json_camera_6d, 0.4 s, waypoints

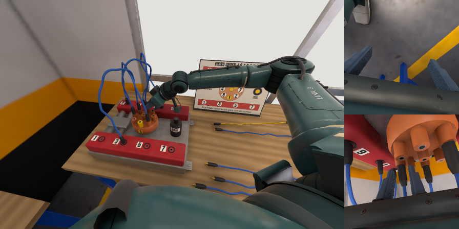R -113 -43 542, -67 34 66, -34 64 -68, 27. L -361 783 472, 2 73 68, -94 24 -23, 110. Base. Head -20 43. Camera 1319, 0 -73 -68
{"right": {"position": [-0.113, -0.043, 0.542], "rotation": [0.653, 0.687, 0.317, -0.344, 0.643, -0.684], "gripper": 0.027}, "left": {"position": [-0.361, 0.783, 0.472], "rotation": [0.334, 0.637, -0.695, -0.943, 0.239, -0.233], "gripper": 0.110}, "base": [0.000, 0.000, 0.000], "head": [-0.350, 0.750]}

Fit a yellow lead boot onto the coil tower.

{"right": {"position": [-0.076, -0.056, 0.519], "rotation": [0.628, 0.741, 0.240, -0.400, 0.571, -0.716], "gripper": 0.027}, "left": {"position": [-0.361, 0.783, 0.472], "rotation": [0.334, 0.637, -0.695, -0.943, 0.239, -0.233], "gripper": 0.110}, "base": [0.000, 0.000, 0.000], "head": [-0.349, 0.750]}
